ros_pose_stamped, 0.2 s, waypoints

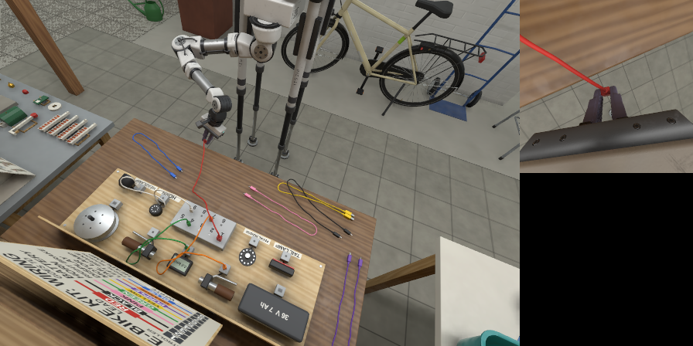R 591 -108 802, 20 -30 -93, -19 -95 27, 15. Base. Camera 1209 354 1658, -54 -16 -83, -40 91 9
pose: {position: {x: 0.5909, y: -0.1083, z: 0.8023}, orientation: {x: 0.980, y: -0.078, z: 0.114, w: 0.145}}
gripper: {position: 0.0149}
base: {forward: 0.0000, left: 0.0000, turn_left: 0.000}

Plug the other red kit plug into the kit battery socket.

pose: {position: {x: 0.5913, y: -0.1078, z: 0.8561}, orientation: {x: 0.984, y: -0.084, z: 0.120, w: 0.102}}
gripper: {position: 0.0000}
base: {forward: 0.0002, left: -0.0001, turn_left: 0.000}
